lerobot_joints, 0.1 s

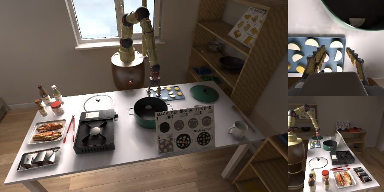R joints -25 17 41 101 0 20 22, 454 201 76, 1 0 -100, 7 -100 0, 76. Torso joints 241. Base. Camera 1608 -87 1022, -76 13 -63, 17 99 -1
{"j1.pos": -25.4, "j2.pos": 17.5, "j3.pos": 40.9, "j4.pos": 101.2, "j5.pos": -0.4, "j6.pos": 20.0, "j7.pos": 21.8, "grip.pos": 57, "t1.pos": 241.2, "forward.pos": 0.0, "left.pos": 0.0, "turn_left.pos": 0.0}

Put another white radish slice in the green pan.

{"j1.pos": -25.4, "j2.pos": 17.9, "j3.pos": 41.0, "j4.pos": 100.9, "j5.pos": -0.3, "j6.pos": 19.7, "j7.pos": 21.6, "grip.pos": 57, "t1.pos": 241.2, "forward.pos": 0.0, "left.pos": -0.1, "turn_left.pos": 0.0}
